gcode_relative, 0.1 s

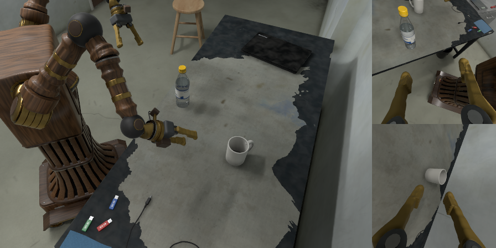R 493 -445 187, 80 -3 -61, 56 -33 76, 44. L 417 68 250, 10 -73 -67, -81 -45 37, 100. Camera 306 -944 914, 22 59 -77, 94 -34 0

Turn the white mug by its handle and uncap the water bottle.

T1 G91 G1 X18.8 Y1.5 Z-1.3 A0.5 B-0.1 C-3.9 S44.2
